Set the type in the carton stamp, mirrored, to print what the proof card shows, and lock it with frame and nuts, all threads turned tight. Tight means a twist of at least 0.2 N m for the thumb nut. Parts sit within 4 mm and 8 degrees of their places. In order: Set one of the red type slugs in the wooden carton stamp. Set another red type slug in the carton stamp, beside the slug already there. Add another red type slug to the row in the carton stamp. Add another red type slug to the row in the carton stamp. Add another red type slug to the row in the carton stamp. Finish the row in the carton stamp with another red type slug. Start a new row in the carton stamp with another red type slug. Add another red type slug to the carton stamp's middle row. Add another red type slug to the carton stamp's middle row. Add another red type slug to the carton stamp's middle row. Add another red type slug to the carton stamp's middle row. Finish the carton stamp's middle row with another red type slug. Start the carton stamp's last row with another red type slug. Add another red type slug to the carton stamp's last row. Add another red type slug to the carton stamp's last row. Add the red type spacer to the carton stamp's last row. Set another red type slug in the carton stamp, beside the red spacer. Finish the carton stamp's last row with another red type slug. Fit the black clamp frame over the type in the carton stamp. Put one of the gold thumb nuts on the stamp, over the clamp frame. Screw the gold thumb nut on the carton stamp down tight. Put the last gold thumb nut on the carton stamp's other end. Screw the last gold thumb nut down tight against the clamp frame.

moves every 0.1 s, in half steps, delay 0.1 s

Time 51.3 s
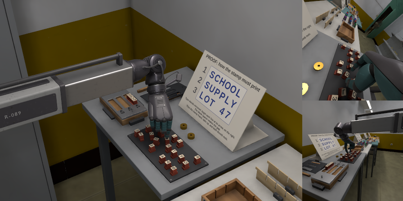C534 R507730533501600501517501401009t515528622i515567623m506536587r492531578l482532570e477677546

hold
hold
R504502501
R508506501
R506516499
R502524498
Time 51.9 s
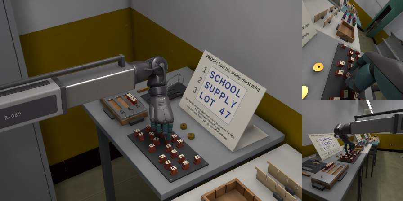C534 R508731533500600500516500401009t515528622i515567623m506536587r492531578l482532570e478678546

R502522498
R502514500
R502508498
Rt500501500i500502500
R500502498t500504500i500499500
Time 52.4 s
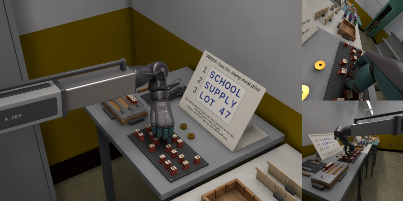C534 R508735533500600500516500401009t515528622i515567623m506536587r492531578l482532570e479682546

R500502498i501495500
Rt500504500i501492499
Rt500504500i501493499
R502500498i500499500
Rt499500500i499505501
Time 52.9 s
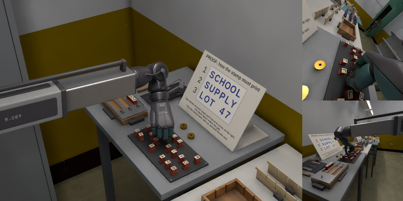C534 R508736533500600500516500401002t515532622i516561622m506536587r492531578l482532570e479682546

Rt500505498i500499500m500500498r500500498l501500499
Rt501513496i501489498m500498496r500499496l501499496
Rt502516494i502485496m500498496r500499496l502499496
Rt502514495m500498496r500499496l502499496
Rt501515495i502486496m500498496r500499496l502500496
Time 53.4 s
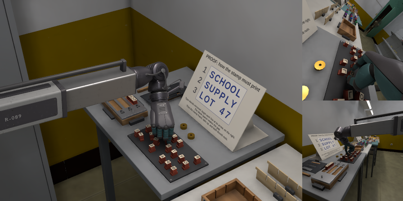C534 R508736533500600500516500401000t515536621i516562622m506535584r492531575l482531567e479682546

R500498498m500498496r500499496l501499496
R500486498m500499496r500499496l501499496
R502474500t502514495m500499496r500499496l501499496
R502462500498498502500m500499496r500499496
R500458502498496502500m500499496r500499496
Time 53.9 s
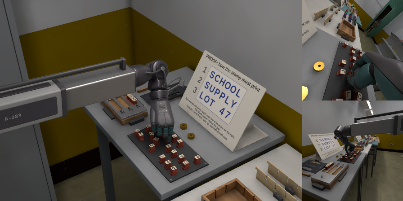C534 R508733533500600500516500401000t515536621i516562622m506533578r492529570l484530561e479680546

R492468513500488500500m500499496r500499496l500501499
R484482528502476500500
R470494552500456500500m500500497r500500497l500501499
R457498575500436500500
R451500584500426498500
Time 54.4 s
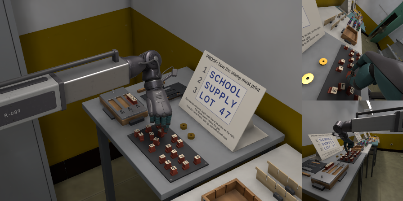C534 R504726539500600500534500406000t515536621i516562622m507531573r492528566l483531558e471674549

R449500586502426498500m500501498r500501498
R451496586502426500500
R451492586502426500500
R451482586502426500500
R449474586502424500500
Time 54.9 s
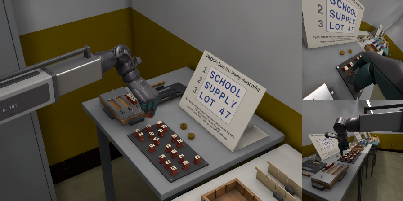C534 R491725562500600499585500447000t515536621i516562622m507533570r493529565l483531557e448673556

R451478588502424500500
R451488588502426500500
R451496586502426500500
R451498584504426501500
R459498575504434501500
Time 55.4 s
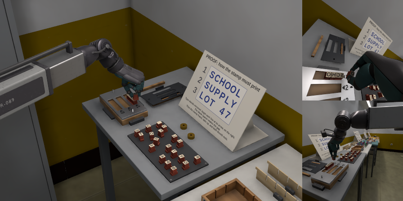C534 R478721585500600498599500512000t515536621i516562622m507533570r493529565l483531557e434670559

R467500562504446501500
R478504541502464500500
R489510523502480502500
R497522510502490502500
R502532502
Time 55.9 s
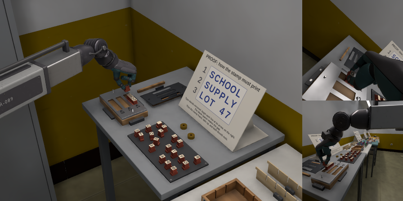C534 R470722599501600499586500551000t515536621i516562622m507533570r493529565l483531557e432670562

R502524498
Rt503515494r499500498
R502500498
hold
R502500498502502498500
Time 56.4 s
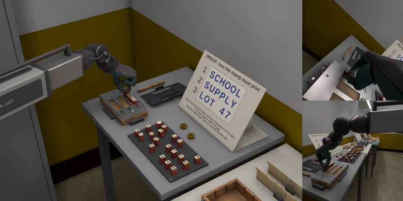C534 R469727599500600500585500552000t515536621i516562622m507533570r492529565l483531557e432674562

R503504494510506489500
R501510490515510480500
R497512490516508476500
R495512493513504480500
R495508495508500487500
